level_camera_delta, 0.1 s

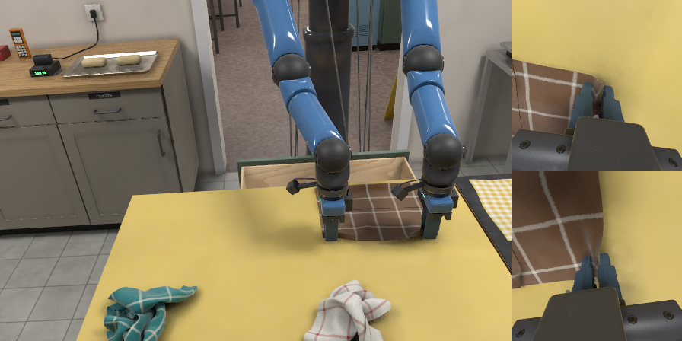R 128 733 844, 0 100 3, -4 3 -100, 10. L 357 734 836, 1 100 4, -4 4 -100, 15. Base. Camera 1547, -4 54 84, 100 7 0

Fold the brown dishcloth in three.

R500501500 L500501500500500500495 B500500500
